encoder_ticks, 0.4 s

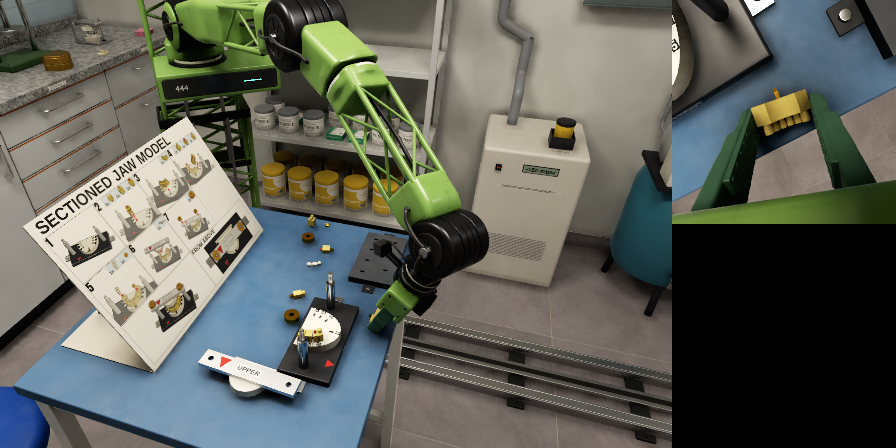R joints -13 77 46 -10 80 160, 1044 178 867, -34 -25 -91, -59 81 0, 45. Torso joints 816. Base. Camera 1601 -105 1513, -77 28 -57, 34 94 -1
1904,2928,2573,1935,2956,3869,45,816,0,0,2048

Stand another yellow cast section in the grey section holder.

1904,2919,2580,1935,2958,3869,36,816,0,0,2048
